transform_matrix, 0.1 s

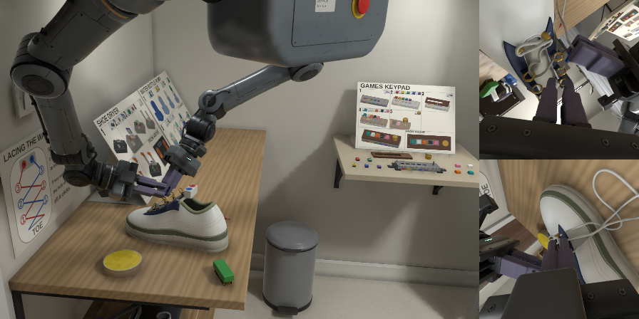R 424 6 108, -10 69 -71, -17 -72 -67, 5. L 385 46 135, -47 -82 -34, 43 -55 72, 12. Base. Camera -542 642 648, 68 -64 -36, -68 -73 3
right matrix: 0.980 -0.174 -0.101 0.424 -0.057 -0.720 0.692 0.006 -0.192 -0.672 -0.715 0.108; gripper: 0.005
left matrix: 0.770 0.431 -0.470 0.385 -0.192 -0.545 -0.816 0.046 -0.608 0.719 -0.337 0.135; gripper: 0.012
base: 0.000 0.000 0.000

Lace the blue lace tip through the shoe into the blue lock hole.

right matrix: 0.979 -0.180 -0.094 0.422 -0.065 -0.718 0.693 0.006 -0.192 -0.672 -0.715 0.108; gripper: 0.000
left matrix: 0.770 0.432 -0.470 0.383 -0.192 -0.545 -0.816 0.045 -0.608 0.719 -0.337 0.135
